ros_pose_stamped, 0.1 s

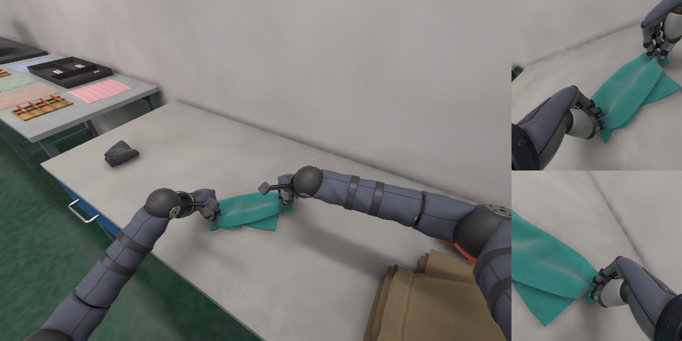R 601 -92 836, 2 0 -100, 99 16 2, 2, tips 15 37 125, 21 54 126, 3 53 126, -12 47 122, -27 49 109. L 552 123 828, 2 -25 -97, -99 16 -6, 2, tips 15 -35 125, 22 -53 126, 4 -51 125, -13 -47 122, -28 -49 110. Base. Head 0 42. Camera 134 0 1389, 74 0 -67, 0 -100 0
right_pose: {position: {x: 0.6012, y: -0.0916, z: 0.8360}, orientation: {x: 0.646, y: 0.763, z: 0.007, w: 0.006}}
right_gripper: {position: 0.0019}
right_thumb: {thumb_x: 0.0152, thumb_y: 0.0367, thumb_z: 0.1253}
right_index: {index_x: 0.0213, index_y: 0.0537, index_z: 0.1261}
right_middle: {middle_x: 0.0033, middle_y: 0.0535, middle_z: 0.1260}
right_ring: {ring_x: -0.0123, ring_y: 0.0470, ring_z: 0.1218}
right_little: {little_x: -0.0273, little_y: 0.0491, little_z: 0.1095}
left_pose: {position: {x: 0.5519, y: 0.1234, z: 0.8279}, orientation: {x: 0.641, y: -0.757, z: 0.101, w: 0.073}}
left_gripper: {position: 0.0016}
left_thumb: {thumb_x: 0.0150, thumb_y: -0.0351, thumb_z: 0.1248}
left_index: {index_x: 0.0221, index_y: -0.0526, index_z: 0.1264}
left_middle: {middle_x: 0.0037, middle_y: -0.0507, middle_z: 0.1248}
left_ring: {ring_x: -0.0127, ring_y: -0.0466, ring_z: 0.1216}
left_little: {little_x: -0.0276, little_y: -0.0489, little_z: 0.1095}
base: {forward: 0.0000, left: 0.0000, turn_left: 0.000}
head: {pan: -0.001, tilt: 0.731}

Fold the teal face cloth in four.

right_pose: {position: {x: 0.5958, y: -0.0873, z: 0.8450}, orientation: {x: 0.656, y: 0.755, z: 0.007, w: 0.007}}
right_gripper: {position: 0.0000}
right_thumb: {thumb_x: 0.0164, thumb_y: 0.0532, thumb_z: 0.1200}
right_index: {index_x: 0.0203, index_y: 0.0444, index_z: 0.1226}
right_middle: {middle_x: 0.0039, middle_y: 0.0479, middle_z: 0.1233}
right_ring: {ring_x: -0.0123, ring_y: 0.0474, ring_z: 0.1217}
right_little: {little_x: -0.0272, little_y: 0.0490, little_z: 0.1095}
left_pose: {position: {x: 0.5520, y: 0.1234, z: 0.8273}, orientation: {x: 0.641, y: -0.757, z: 0.101, w: 0.073}}
left_gripper: {position: 0.0000}
left_thumb: {thumb_x: 0.0169, thumb_y: -0.0535, thumb_z: 0.1184}
left_index: {index_x: 0.0203, index_y: -0.0415, index_z: 0.1214}
left_middle: {middle_x: 0.0041, middle_y: -0.0467, middle_z: 0.1229}
left_little: {little_x: -0.0275, little_y: -0.0488, little_z: 0.1095}
